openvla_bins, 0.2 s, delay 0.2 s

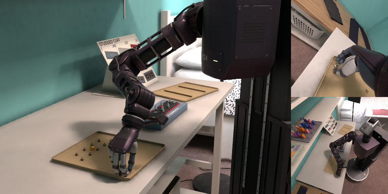R -52 199 968, 0 96 28, -53 24 -82, 20, tips 12 23 104, 20 55 106, 5 56 105, -9 33 55, -18 32 50. Base. Camera 475, 0 -96 -27

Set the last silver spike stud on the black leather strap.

128 128 128 128 128 128 33 128 130 128 128 126 128 128 126 128 128 128 128 128 128 128 128 128 128
